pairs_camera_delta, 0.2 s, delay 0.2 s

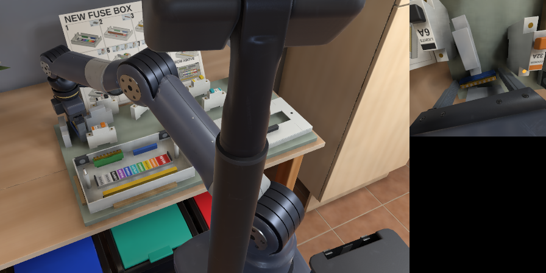R -373 -27 1117, -2 72 70, 57 58 -58, 93. Camera 806, 3 -72 -70

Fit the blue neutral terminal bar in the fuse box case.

position x=+0 y=+1 z=+0 rotation rx=+0.0 ry=+0.0 rz=+0.1 grip=-40
